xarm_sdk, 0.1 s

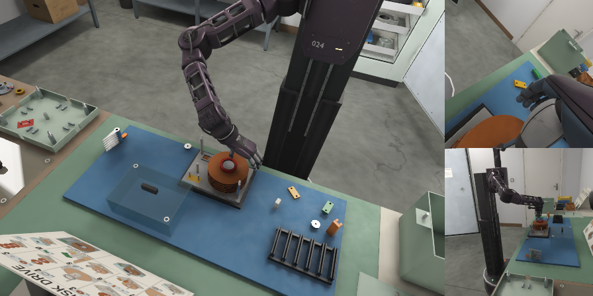R 420 -136 110, -2 4 -100, -17 98 5, 69, tips 19 -3 104, 17 78 106, 4 78 105, -10 78 102, -24 79 90. Base. Camera 987 -19 799, -63 -22 -74, -37 93 5
arm.set_servo_cartesian([419.8, -135.8, 109.6, 177.4, -0.8, -170.3])
arm.set_gripper_position(723)
arm.move_thumb(18.9, -3.2, 104.0)
arm.move_index(17.3, 77.8, 105.8)
arm.move_middle(3.7, 78.1, 105.3)
arm.move_ring(-10.4, 78.1, 102.4)
arm.move_little(-23.6, 78.7, 90.0)
base.move(0.0, 0.0, 0.0)

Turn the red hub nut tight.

arm.set_servo_cartesian([441.1, -116.9, 110.2, 177.4, -0.8, -165.8])
arm.set_gripper_position(619)
arm.move_thumb(12.5, 6.0, 104.7)
arm.move_index(17.8, 77.9, 105.8)
arm.move_middle(3.7, 78.5, 105.3)
arm.move_ring(-10.4, 78.3, 102.4)
arm.move_little(-23.5, 78.7, 89.9)
base.move(0.0, 0.1, 0.0)
